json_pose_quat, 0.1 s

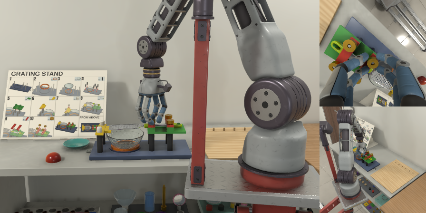R 547 366 972, 0 0 -100, -80 60 0, 17, tips 19 -16 146, 18 16 146, -18 16 146, -18 -16 146. Base. Camera -589 170 1281, 96 14 -22, 15 -99 0
{"arm": {"position": [0.547, 0.366, 0.972], "rotation": [0.001, -0.448, 0.894, 0.002], "gripper": 0.017, "thumb": [0.019, -0.016, 0.146], "index": [0.018, 0.016, 0.146], "middle": [-0.018, 0.016, 0.146], "ring": [-0.018, -0.016, 0.146]}, "base": [0.000, 0.000, 0.000]}

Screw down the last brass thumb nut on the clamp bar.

{"arm": {"rotation": [0.000, -0.667, 0.745, 0.002], "gripper": 0.016, "middle": [-0.018, 0.017, 0.146]}}
